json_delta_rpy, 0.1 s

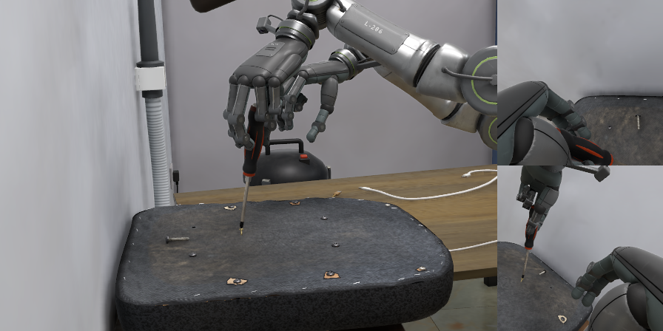R 829 -82 374, 27 41 -87, 70 54 47, 44, tips 18 24 148, 28 86 149, 8 86 149, -12 48 79, -26 47 71. L 877 174 410, 8 5 -100, -55 -83 -9, 25, tips 16 -34 148, 28 -76 149, 7 -77 149, -12 -51 67, -26 -50 60. Camera 677 1450 672, 16 -96 -23, -99 -15 -4

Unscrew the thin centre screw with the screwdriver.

{"right": {"position": {"x": -0.3, "y": -0.1, "z": 0.3}}, "left": {"position": {"x": 3.9, "y": 2.3, "z": 1.1}, "rotation": {"roll": 0.5, "pitch": 0.1, "yaw": -9.9}, "grip": 0.31, "index": {"index_x": 0.1, "index_y": -2.6, "index_z": -0.1}, "ring": {"ring_x": 0.4, "ring_y": -0.5, "ring_z": 3.8}, "little": {"little_x": 0.0, "little_y": 1.0, "little_z": 3.0}}}
